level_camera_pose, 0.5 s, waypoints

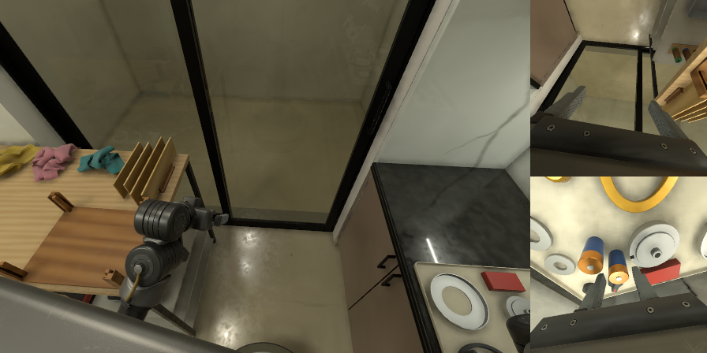R 783 707 142, 7 94 34, -98 -1 21, 47. L -167 574 358, 15 81 57, -97 0 24, 110. Base. Camera 770, 0 76 65, 100 0 0
R696677286507594534402499521047 L458644339515581557403500524110 B500500500

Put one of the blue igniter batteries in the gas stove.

R696674285507594534402499521026
